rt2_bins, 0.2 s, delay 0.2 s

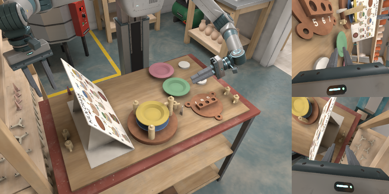R 655 -677 1121, 13 4 -99, 28 -96 -1, 44. L 641 22 886, -20 -89 -41, -9 -40 91, 21. Base. Camera 1323 -612 1640, -64 32 -70, 45 89 -1

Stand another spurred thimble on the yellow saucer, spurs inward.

0 128 128 100 128 128 128 167 128 128 128 128 128 128 214 128 128 128
